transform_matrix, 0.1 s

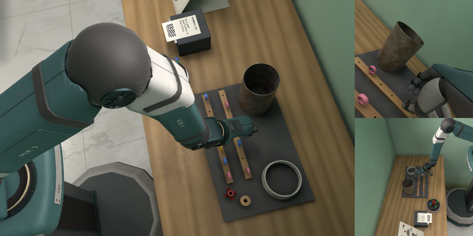R 576 62 78, 8 2 -100, 99 8 8, 22, tips 15 28 125, 23 66 125, 6 65 125. Base. Camera 418 -187 945, 1 36 -93, 97 -22 -8
matrix: -0.079 0.994 0.081 0.576 0.997 0.078 0.016 0.062 0.009 0.082 -0.997 0.078; gripper: 0.022; thumb: 0.015 0.028 0.125; index: 0.023 0.066 0.125; middle: 0.006 0.065 0.125
base: 0.000 0.000 0.000

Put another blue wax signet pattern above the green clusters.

matrix: -0.062 0.992 0.107 0.580 0.998 0.061 0.010 0.048 0.004 0.108 -0.994 0.070; middle: 0.006 0.066 0.125
base: 0.000 0.000 0.001
